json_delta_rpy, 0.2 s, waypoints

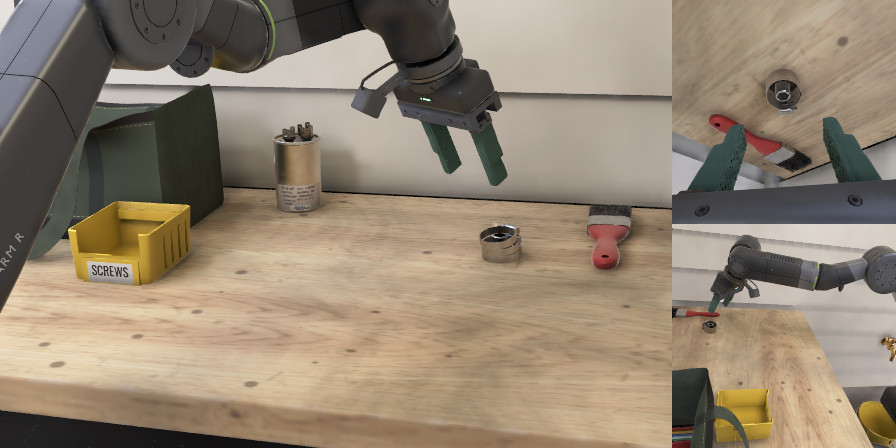R 347 756 118, 27 36 -89, -80 60 0, 61. Camera 515 -364 403, -27 92 -30, 96 27 -3

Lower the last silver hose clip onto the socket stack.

{"done": true}
